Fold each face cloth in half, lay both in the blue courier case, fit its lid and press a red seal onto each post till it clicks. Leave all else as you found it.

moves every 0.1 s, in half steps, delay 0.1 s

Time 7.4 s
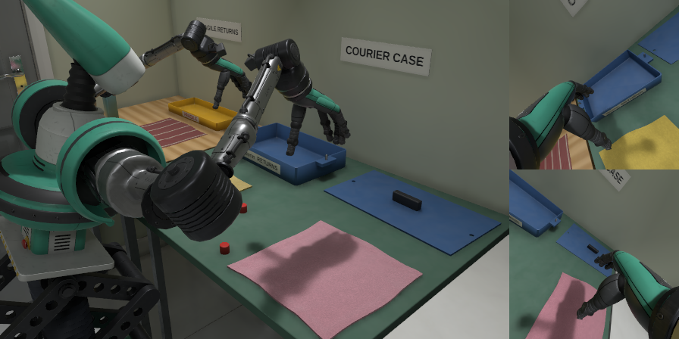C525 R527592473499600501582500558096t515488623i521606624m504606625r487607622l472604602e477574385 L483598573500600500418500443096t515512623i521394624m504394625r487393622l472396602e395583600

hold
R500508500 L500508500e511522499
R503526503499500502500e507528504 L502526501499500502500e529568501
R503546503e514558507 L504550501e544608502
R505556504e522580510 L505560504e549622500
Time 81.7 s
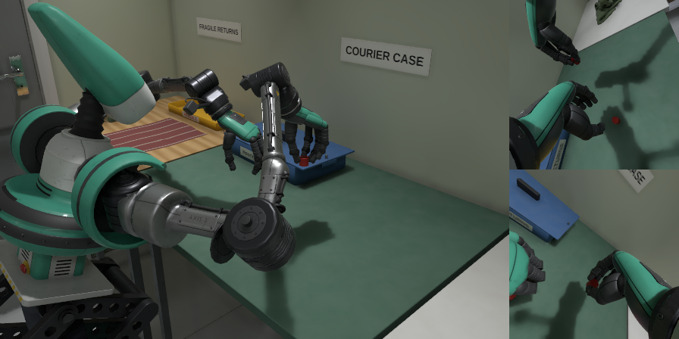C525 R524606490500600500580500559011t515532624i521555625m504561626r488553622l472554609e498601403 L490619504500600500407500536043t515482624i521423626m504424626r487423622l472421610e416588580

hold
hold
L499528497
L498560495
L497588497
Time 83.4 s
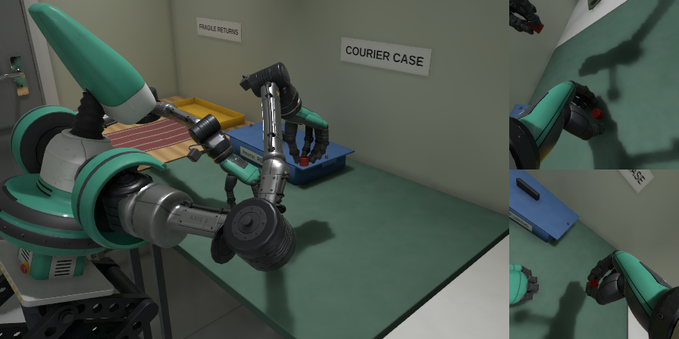C525 R524606491500600500580500559011t515531624i521555625m504561625r488553622l472554609e498601403 L490647504500600499407500536043t515482624i521423626m504424626r487423622l472421610e416601582

L498500499
L499502497
Lt500496500i500504500m500504500r500503500l500501500
Lt500494500i500506500m500506500r500505500l500503500
Li500506500r500505500
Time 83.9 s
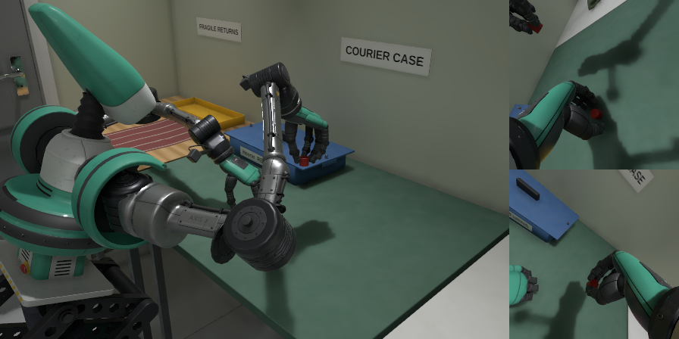C525 R524606491500600500580500559011t515531624i521555625m504561625r488553622l472554609e498601403 L490647503500600499407500536037t515479624i521427626m504427626r488426622l472422610e416601582

Lt500495500i500506500m500506500r500505500l500503500
Lt500496500i500506500m500506500r500505500l500503500
Lt500496500i500506500m500506500r500505500l500503500
Lt500496500i500506500m500506500r500506500l500504500
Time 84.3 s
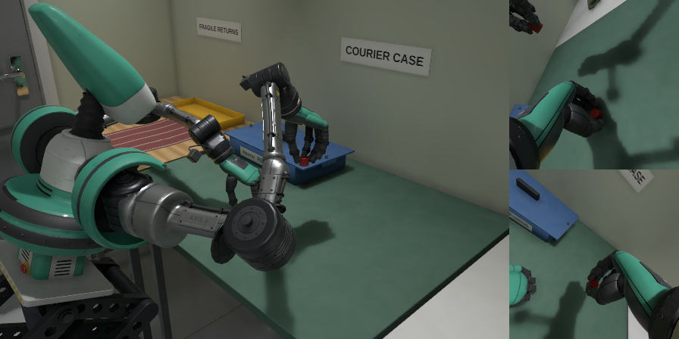C525 R524606491500600500580500559011t515531624i521555625m504561625r488553622l472554609e498601403 L490647503500600499407500536024t515474624i521434626m504434626r488432622l472426610e416601582

Lt500496500i500506500m500506500r500506500l500504500
Lt500496500i500506500m500506500r500506500l500504500
Lt500496500i500506500m500506500r500506500l500505500
Lt500501500i500507500m500501499r500506500l500505500
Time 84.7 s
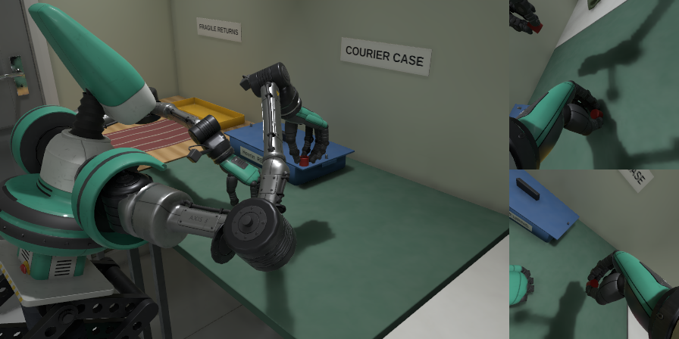C525 R524606491500600500580500559011t515531624i521555625m504561625r488553622l472554609e498601403 L490647503500600499407500536016t515471625i521441626m504440627r488439622l472431610e416601582

Lt500497499i500502499m500503498r500507500l500507500
Lt501490497i500504498m500504498r500507500l500510500
Lt501484496i500505498l500511500
Li500505498m500504499
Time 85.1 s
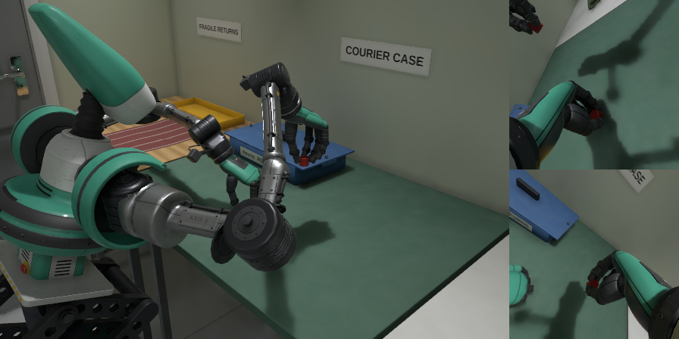C525 R524606491500600500580500559011t515531624i521555625m504561625r488553622l472554609e498601403 L490647503500600499407500536014t516470624i521443626m504440626r487447622l472442610e416601582

Lt500487497i499506498m500505498
hold
hold
hold
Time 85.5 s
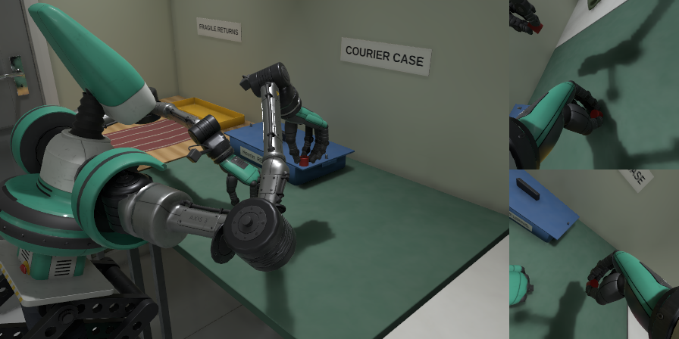C525 R524606490500600500580500559011t515531624i521555625m504561625r488553622l472554609e498601403 L490647503500600499407500536013t515470624i521443625m503440626r488448622l472446610e416601582

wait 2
Ri499494498
hold
L500494500
L500482500
L500450500
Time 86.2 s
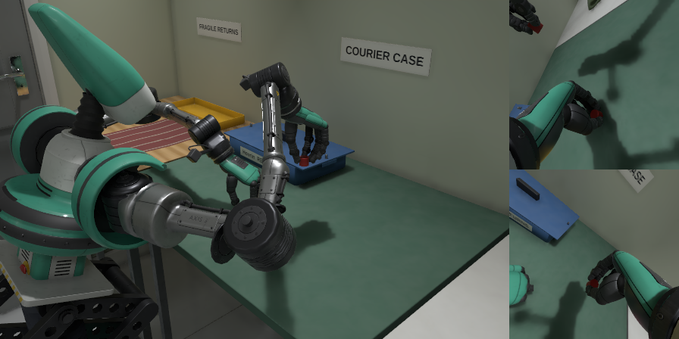C525 R524606491500600500580500559012t515532624i520556625m504561625r488553622l472554609e498601403 L490647503500600499407500536013t515469624i521443625m503440626r488448622l472446610e416600582

L498420499
R499498502 L499402504501498498500e496452494
R502500505 L499406510500496500500e494452494
R506502515 L499418527502494501500
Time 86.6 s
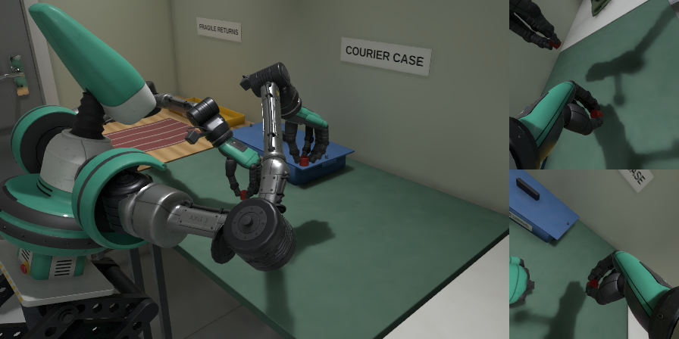C525 R524606491500600500580500559012t515532624i520556625m504561625r488553622l472554609e499602403 L490631504501600500406501535013t515469624i521443626m503440626r488448622l472446610e415592581

R509504524 L501436547500490500500
R513508536 L501458570500484500500
R518508546 L504474588500480500500
R519510555 L504488601500476500500
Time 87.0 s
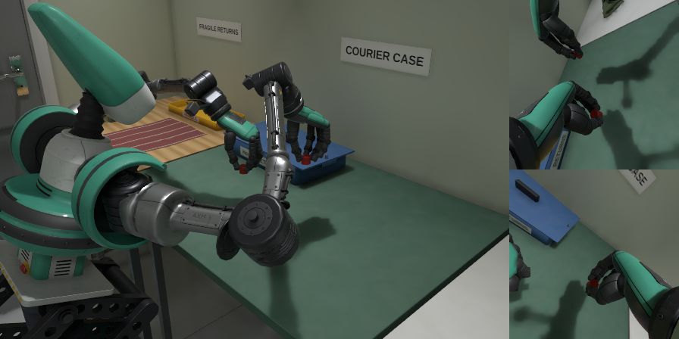C525 R527607496500600500580500559012t515532624i520556625m504561625r488553622l472554609e502601409 L490620515500600500404500527013t515469624i521443626m503440626r488448622l472446610e410589585

R520510558 L503496609500474500500e453502533
R522510558e520496547 L504500613500474500500e452502530
R522510558 L503498615500474500500
R522510558 L504498613500472500500t499488497m501506498
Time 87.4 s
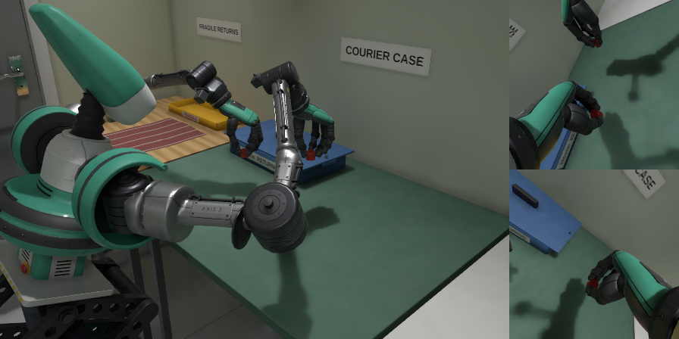C525 R531609508500600500580500559012t515532624i520556625m504561625r488553622l472554609e506601419 L491619536501600500400501510013t515469624i521443626m503440626r488448622l472446610e400591592

R522514558 L502500613502472501500
R524512559 L504500613501474503500
R522510558 L504500613502474501500
R522510558 L504500613500474500500e471500511
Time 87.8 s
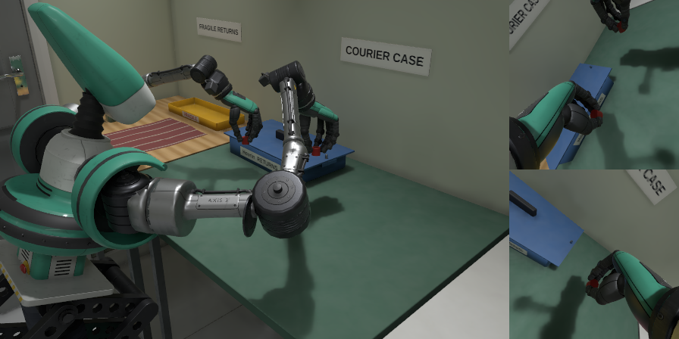C525 R536612520500600499580500559012t515532624i520556625m504561625r488553622l472554609e509601430 L492619559500600500400500491013t514469625i521443625m504439626r488448622l472446610e393593595

R522510558 L502500613500472500500
R522510558 L502498611500472500500
R522512558 L502500611502474501500
R522512558e500494549 L504500613502474501500t501488496m500507497
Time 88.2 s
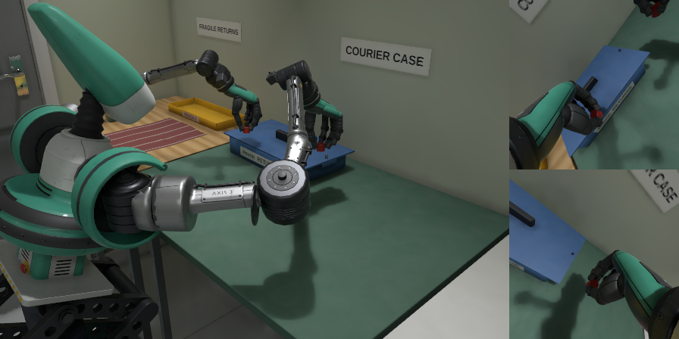C525 R540614532500600499580500559012t515532624i520556625m504561625r488553622l472554609e510601441 L493619582500600499404500472013t514469625i521443625m504439626r488448622l472446610e390593597

R522512558 L504500613502472501500
R522510558 L502500613501472498500t501486495i500507497
R520510558 L502498611501474498500t501484495i500508497m501508496e510496497
R521510556 L503500609501474498500e515492494
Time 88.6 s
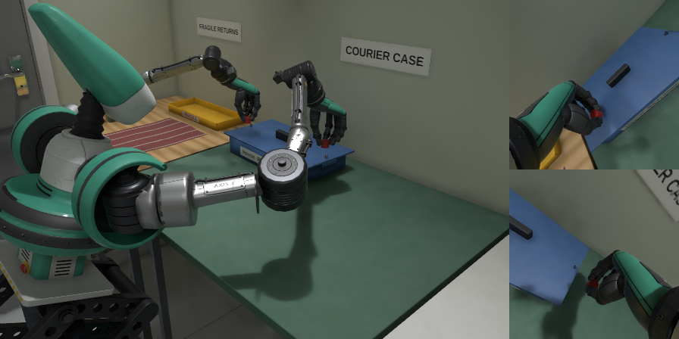C525 R545616544500600499580500559012t515532624i520556625m504561625r488553622l472554609e510600453 L494619605500600499411500454012t515469624i521443625m503439626r488448622l472446610e390594596

R520508553 L504498599502476501500m501509496
R514508539 L502500575502482501500
R508504526 L501496547503488499500
R505502510 L501496522
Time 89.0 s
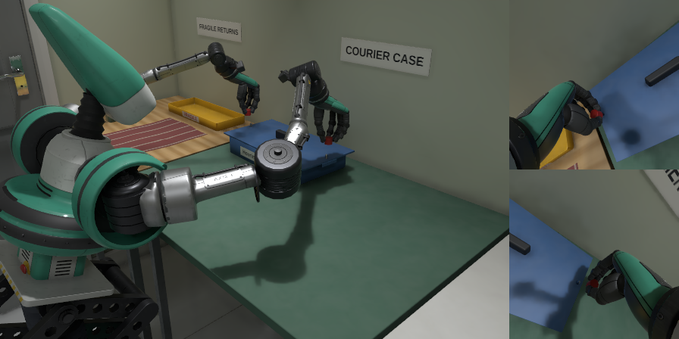C525 R548618553500600499580500560012t515532624i520556625m504561625r488553622l472554609e508599460 L495619622499600499418499443012t515469624i521444625m504439626r488448622l472446610e394593595

Lt500489497i499504498m501507497
hold
hold
hold
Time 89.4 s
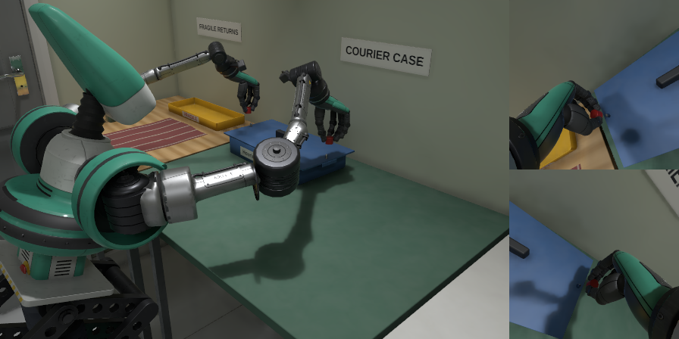C525 R549618554501600500580500559012t515532624i520556625m504561625r488553622l472554609e508599462 L495619625500600500419500441012t515469624i521443625m504439626r488448622l472446610e394593595

hold
R498498499
hold
L501498498
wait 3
R499504504 L500506500
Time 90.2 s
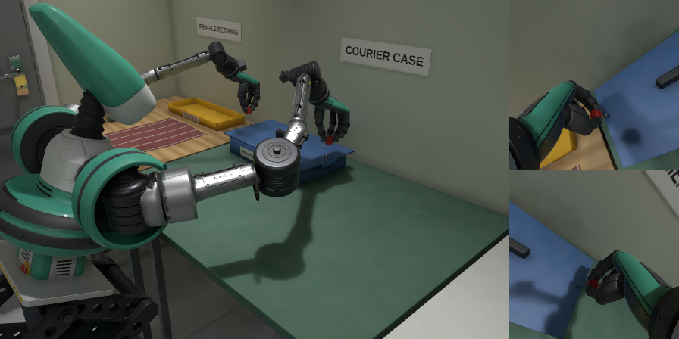C525 R549618554501600500580500559012t515532624i520556625m504561625r488553622l472554609e508599462 L495619625500600500419500441013t515469624i521443625m504439626r488448622l472446610e394593595

R496512505 L504514499
R494524511 L508526501
R494530513 L510534501
R494530511 L506532500
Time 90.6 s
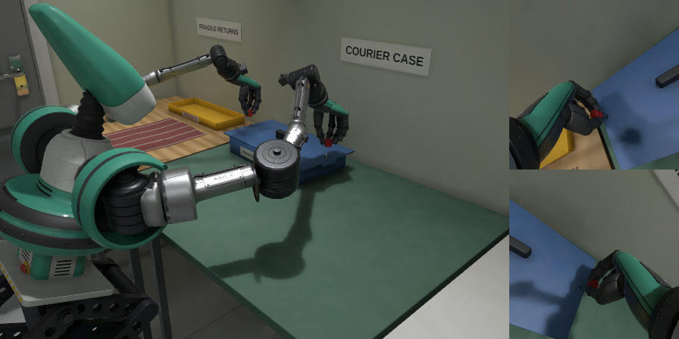C525 R548623556500600500580500559012t515532624i520556625m504561625r488553622l472554609e508601463 L497623625500600500419500441013t515469624i521443625m504439626r488448622l472446610e395595595

R497522503 L503524499
R498512499 L500512500
Lt501488497i500504499
Rt500515495i500495498m501490495
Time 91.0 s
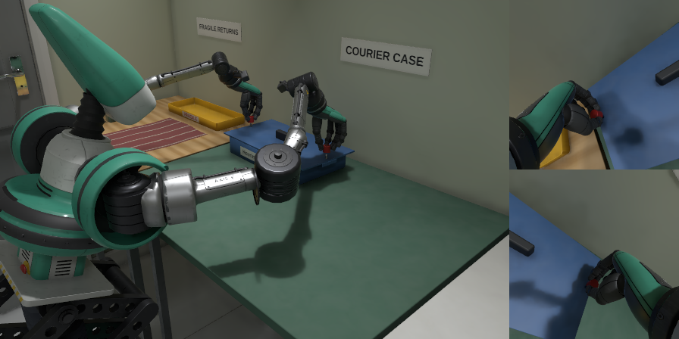C525 R548626557501600500581500559012t515532624i520556625m504561625r488553622l472554609e508603462 L497627625500600500419500441013t515469624i521443625m504439626r488448622l472446610e395596595

hold
hold
hold
R498500499 L500500500
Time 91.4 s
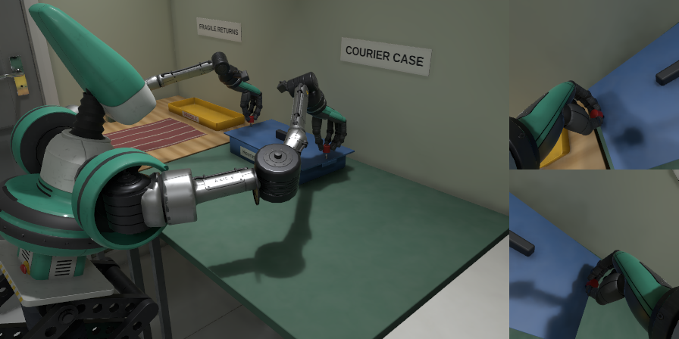C525 R548626557501600500580500559012t515532624i521556625m505561625r488553622l472554609e508603462 L497627625500600500419500441012t515469624i521443625m504439626r488448622l472446610e395596595

R498502499 L500504500
R500506500 L500506500
R500510500 L500510500
R501512498 L498514499
R499512497 L498514499
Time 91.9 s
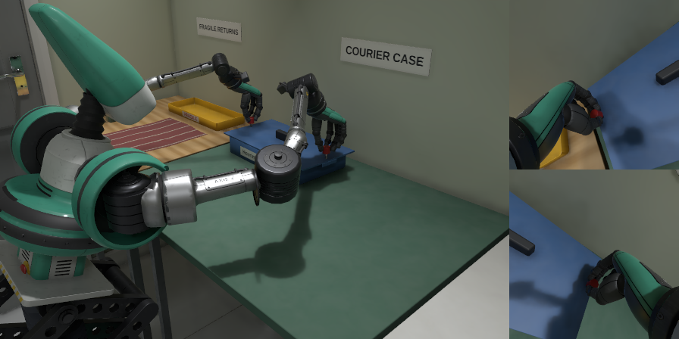C525 R548627557501600500580500559012t515532624i521556625m505561625r488553622l472554609e508604462 L497628625500600500419500441012t515469624i521443625m504439626r488448622l472446610e395597595

R498508499 L498508499
R498504499 L500502500
hold
hold
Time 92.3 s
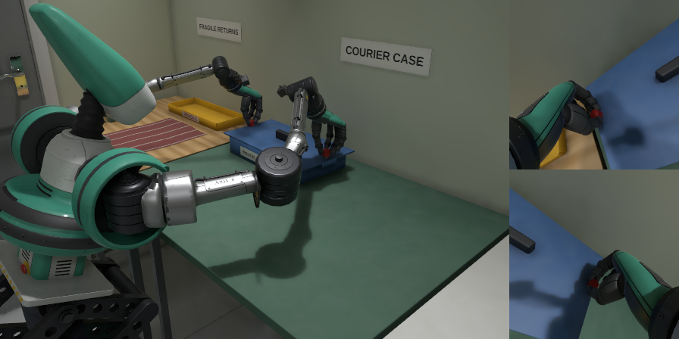C525 R548629556501600500580500559012t515532624i521556625m505561625r488553622l472554609e508605462 L497630625500600500419500441012t515469624i521443625m504439626r488448622l472446610e395598596

hold
R500502500t502523492i499491497m500487494 L498502499t502483494i499507498m500509496
R500504500t502525490i499489496 L498504499t502481493i499508497m500510495
R500508500t502526490m500486493e501498498 L500508500t502480493i499509497m500511495r500501500l500501500
